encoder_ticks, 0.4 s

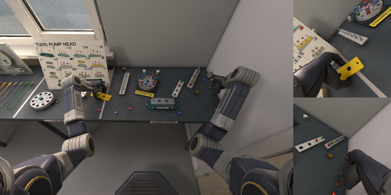R joints 8 35 20 92 -3 -91 -14, 547 -362 124, -2 1 -100, 97 -24 -2, 4, tips 18 33 106, 18 61 108, 7 43 74, -10 40 66, -21 39 60. L joints 17 37 3 63 22 -72 -41, 616 303 15, -1 0 -100, -94 34 1, 54, tips 15 -12 124, 24 -82 125, 6 -82 125, -10 -40 66, -21 -39 59. Torso joints 582. Base. Head 0 52. Camera 109 0 636, 61 0 -79, 0 -100 0
2134,2451,2272,3095,2014,1017,1884,4,18,33,106,18,61,108,7,43,74,-10,40,66,-21,39,60,2239,2470,2086,2767,2295,1231,1580,54,15,-12,124,24,-82,125,6,-82,125,-10,-40,66,-21,-39,59,582,0,0,2048,2049,2639

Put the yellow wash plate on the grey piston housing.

2134,2452,2272,3095,2013,1016,1884,5,17,33,106,18,61,107,7,43,75,-10,40,66,-21,40,59,2239,2466,2086,2770,2294,1234,1582,39,15,-20,124,24,-73,125,6,-74,125,-10,-40,66,-21,-39,59,581,0,0,2048,2049,2639
